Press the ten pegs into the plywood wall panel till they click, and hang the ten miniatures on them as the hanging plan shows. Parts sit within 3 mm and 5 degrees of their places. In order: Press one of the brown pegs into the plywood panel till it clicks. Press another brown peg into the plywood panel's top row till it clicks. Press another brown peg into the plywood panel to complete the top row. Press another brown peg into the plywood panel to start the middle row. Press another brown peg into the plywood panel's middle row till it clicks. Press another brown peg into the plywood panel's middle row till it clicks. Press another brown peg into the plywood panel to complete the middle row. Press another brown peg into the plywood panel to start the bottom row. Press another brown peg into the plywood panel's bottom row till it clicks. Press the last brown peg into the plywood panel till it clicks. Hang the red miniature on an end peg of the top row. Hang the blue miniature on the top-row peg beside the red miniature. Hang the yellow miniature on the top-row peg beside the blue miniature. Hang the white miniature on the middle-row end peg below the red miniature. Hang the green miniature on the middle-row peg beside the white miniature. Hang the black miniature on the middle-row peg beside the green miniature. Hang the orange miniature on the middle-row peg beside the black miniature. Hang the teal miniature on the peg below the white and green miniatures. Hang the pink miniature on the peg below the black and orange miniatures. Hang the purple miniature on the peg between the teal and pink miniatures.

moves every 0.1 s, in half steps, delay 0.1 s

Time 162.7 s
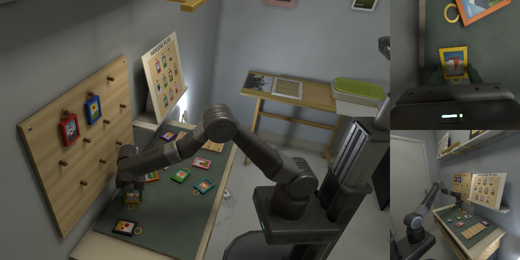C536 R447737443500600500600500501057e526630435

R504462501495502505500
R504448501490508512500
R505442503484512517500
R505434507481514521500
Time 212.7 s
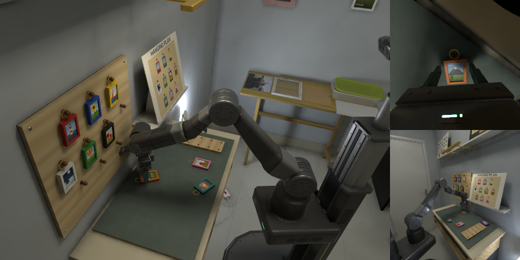C536 R455732473500600500465500594069e530624450

R498526498498500502500
R498524498
R500512500
R502504500
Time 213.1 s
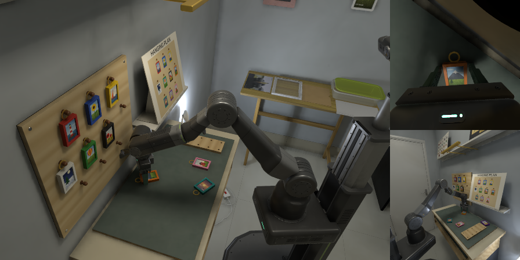C536 R454736472499600499465500594069e529626451

hold
hold
R502498500500500500460
R502498500500500500460
R502500500500500500460
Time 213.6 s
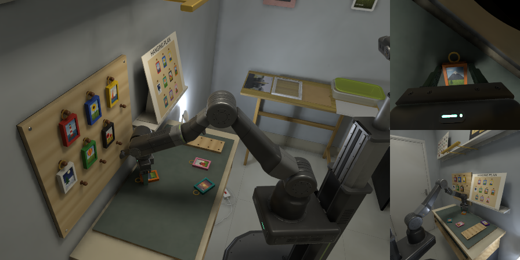C536 R454737472499600499465500594067e529626451

R502500500500500500460
R502500500500500500490
R502500500500500500490
R502500500500500500490
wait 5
R506484497500502502500
R512466496499502504500
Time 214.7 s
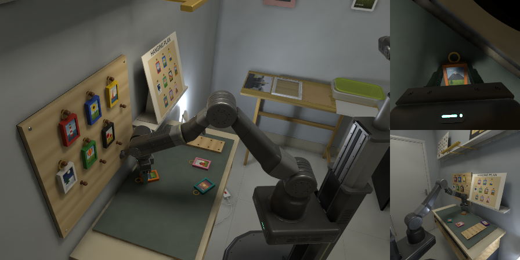C536 R454737473500600499465500594057e528626451

R523446492496502513500
R533436489493504523500
R535428489492506529500
R529426490493508533500
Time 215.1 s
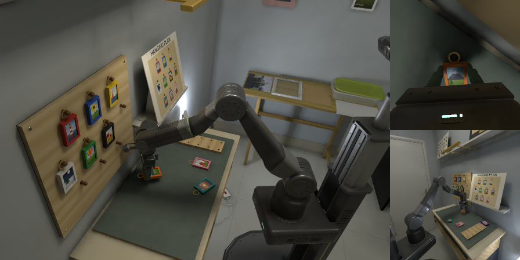C536 R458727471490599497467500594057e538617451

R521428491493508535500
R517430493493508535500
R516432496493510535500
R512432496495510537500
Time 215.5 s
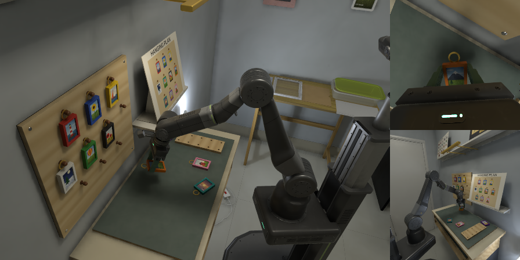C536 R463712469465593493473497596057e556603450

R509434495495510537500
R507434495495510537500
R506436497497512537500
R504436497499512536500
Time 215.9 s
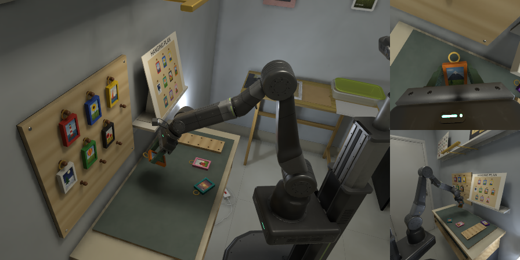C536 R465698468440580493482494598057e571595449

R501436496499512536500
R500434498497512537500
R498434500497512537500
R496434501499514535500
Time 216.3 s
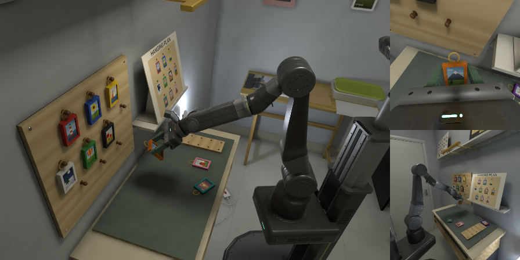C536 R465684468421561499493492599057e582592447

R492432499499514535500
R490432500499514536500
R486432502499514536500
R480432503501516536500
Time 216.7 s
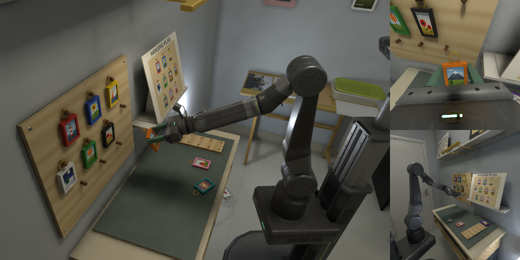C536 R463670468408539508505493600057e588590446

R472432504499516535500
R467436507499518533500
R459446510501516530500
R453458513500516526500
